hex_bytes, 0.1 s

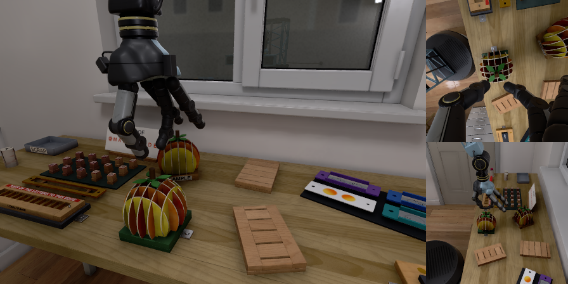R -113 151 411, 2 100 -1, 48 0 88, 28, tips 0 -26 176, 30 125 157, 0 24 178, -30 122 159. Camera 344, 0 34 94, 100 0 0

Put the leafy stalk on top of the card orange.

7FD7FE76C800800800D13800800800800800800800800800800800800
